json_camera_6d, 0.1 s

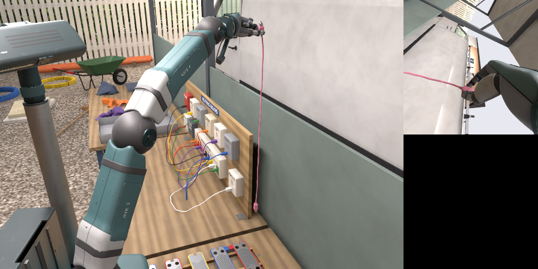R 182 -333 1047, 92 5 38, -24 -69 68, 3, tips 16 34 124, 16 59 125, 6 45 63. Base. Camera 964, -4 -91 -40
{"arm": {"position": [0.182, -0.333, 1.047], "rotation": [-0.301, 0.720, 0.625, -0.243, -0.692, 0.680], "gripper": 0.003, "thumb": [0.016, 0.034, 0.124], "index": [0.016, 0.059, 0.125], "middle": [0.006, 0.045, 0.063]}, "base": [0.000, 0.000, 0.000]}

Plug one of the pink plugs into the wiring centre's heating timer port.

{"arm": {"position": [0.182, -0.333, 1.047], "rotation": [-0.300, 0.720, 0.626, -0.240, -0.692, 0.681], "gripper": 0.000, "thumb": [0.018, 0.051, 0.119], "index": [0.019, 0.041, 0.118], "middle": [0.006, 0.045, 0.063]}, "base": [0.000, 0.000, 0.000]}
